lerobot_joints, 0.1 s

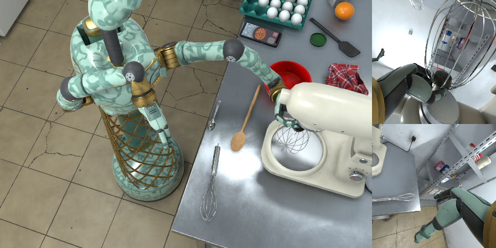R joints 153 -1 75 55 120 93 -127, 379 13 1234, 0 0 -100, 100 0 0, 81, tips 13 -10 103, 18 89 104, 3 90 105. L joints 132 38 -34 82 -58 97 -64, 492 426 1126, 85 31 42, -32 95 -6, 21, tips 19 -23 103, 18 -59 106, 3 -54 105. Torso joints 669. Camera 866 -111 2273, -41 17 -90, 45 89 -3
{"right_j1.pos": 153.0, "right_j2.pos": -1.2, "right_j3.pos": 75.2, "right_j4.pos": 54.8, "right_j5.pos": 119.8, "right_j6.pos": 93.2, "right_j7.pos": -126.6, "right_grip.pos": 100, "right_thumb_x.pos": 12.6, "right_thumb_y.pos": -10.3, "right_thumb_z.pos": 103.3, "right_index_x.pos": 17.8, "right_index_y.pos": 89.0, "right_index_z.pos": 104.3, "right_middle_x.pos": 3.4, "right_middle_y.pos": 89.6, "right_middle_z.pos": 105.3, "left_j1.pos": 132.4, "left_j2.pos": 38.0, "left_j3.pos": -34.1, "left_j4.pos": 82.4, "left_j5.pos": -58.0, "left_j6.pos": 96.8, "left_j7.pos": -64.5, "left_grip.pos": 26, "left_thumb_x.pos": 18.7, "left_thumb_y.pos": -22.8, "left_thumb_z.pos": 103.5, "left_index_x.pos": 17.8, "left_index_y.pos": -59.4, "left_index_z.pos": 106.0, "left_middle_x.pos": 3.0, "left_middle_y.pos": -53.7, "left_middle_z.pos": 104.6, "t1.pos": 668.9}

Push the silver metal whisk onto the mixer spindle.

{"right_j1.pos": 153.1, "right_j2.pos": -1.4, "right_j3.pos": 75.2, "right_j4.pos": 54.6, "right_j5.pos": 119.9, "right_j6.pos": 93.4, "right_j7.pos": -126.6, "right_grip.pos": 100, "right_thumb_x.pos": 12.6, "right_thumb_y.pos": -10.3, "right_thumb_z.pos": 103.3, "right_index_x.pos": 17.8, "right_index_y.pos": 89.0, "right_index_z.pos": 104.3, "right_middle_x.pos": 3.4, "right_middle_y.pos": 89.6, "right_middle_z.pos": 105.3, "left_j1.pos": 132.5, "left_j2.pos": 37.6, "left_j3.pos": -35.8, "left_j4.pos": 81.0, "left_j5.pos": -58.9, "left_j6.pos": 96.9, "left_j7.pos": -65.1, "left_grip.pos": 7, "left_thumb_x.pos": 19.1, "left_thumb_y.pos": -59.9, "left_thumb_z.pos": 83.4, "left_index_x.pos": 16.7, "left_index_y.pos": -32.7, "left_index_z.pos": 95.3, "left_middle_x.pos": 4.3, "left_middle_y.pos": -36.6, "left_middle_z.pos": 95.0, "t1.pos": 668.9}
